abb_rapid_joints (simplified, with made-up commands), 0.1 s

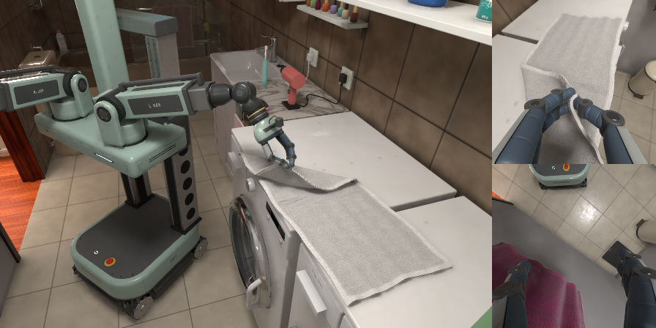R joints -22 103 261 0 -103 -67, 664 85 927, 0 0 -100, 0 100 0, 126, tips 0 -75 146, 12 74 147, -12 74 147. L joints 105 103 42 17 -62 53, -45 773 946, 9 68 -72, 95 -28 -15, 0, tips 0 3 145, 12 -6 147, -12 -9 145. Torso joints 511. Camera 695 1103 1497, -69 -44 -57, -54 84 1
T_ROB_R: MoveAbsJ [-22.5,102.8,261.5,0.0,-102.8,-67.5], v10, fine, tool0;
T_ROB_R: g_MoveTo 126.1;
T_ROB_R: Set_thumb [0.0,-74.9,145.6];
T_ROB_R: Set_index [11.5,73.6,146.7];
T_ROB_R: Set_middle [-11.5,73.6,146.7];
T_ROB_L: MoveAbsJ [104.9,102.8,42.0,17.2,-62.5,52.8], v10, fine, tool0;
T_ROB_L: g_MoveTo 0.0;
T_ROB_L: Set_thumb [0.0,2.7,144.7];
T_ROB_L: Set_index [11.5,-6.0,147.5];
T_ROB_L: Set_middle [-11.5,-9.2,145.2];
Set_torso [511.5];

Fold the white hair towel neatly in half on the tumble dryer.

T_ROB_L: MoveAbsJ [104.3,105.1,37.4,7.5,-62.6,66.2], v400, fine, tool0;
T_ROB_L: Set_thumb [0.0,-26.3,123.7];
T_ROB_L: Set_index [11.5,22.2,131.2];
T_ROB_L: Set_middle [-11.5,13.2,133.4];
